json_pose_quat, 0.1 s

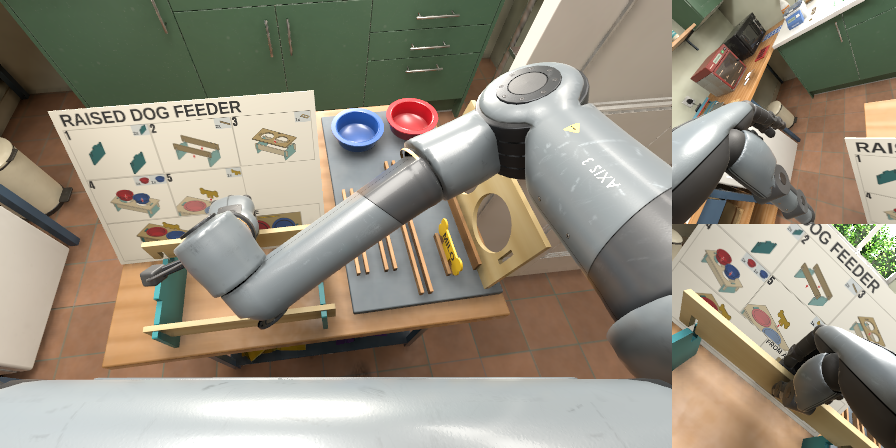R 381 170 114, 6 2 -100, 97 22 6, 2, tips 18 38 122, 24 58 124, 6 56 124, -13 37 59. L 468 501 333, 0 0 -100, -71 -70 0, 96, tips 17 13 122, 29 -106 123, 6 -107 125, -18 -107 121. Base. Head 0 60. Camera 117 0 625, 50 0 -86, 0 -100 0
{"right": {"position": [0.381, 0.170, 0.114], "rotation": [0.017, 0.623, 0.781, 0.028], "gripper": 0.002, "thumb": [0.018, 0.038, 0.122], "index": [0.024, 0.058, 0.124], "middle": [0.006, 0.056, 0.124], "ring": [-0.013, 0.037, 0.059]}, "left": {"position": [0.468, 0.501, 0.333], "rotation": [0.001, -0.923, 0.386, 0.003], "gripper": 0.096, "thumb": [0.017, 0.013, 0.122], "index": [0.029, -0.106, 0.123], "middle": [0.006, -0.107, 0.125], "ring": [-0.018, -0.107, 0.121]}, "base": [0.000, 0.000, 0.000], "head": [-0.001, 1.045]}

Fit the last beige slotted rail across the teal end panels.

{"right": {"position": [0.382, 0.171, 0.110], "gripper": 0.000, "thumb": [0.025, 0.078, 0.097], "index": [0.022, 0.034, 0.113], "middle": [0.006, 0.033, 0.110]}}
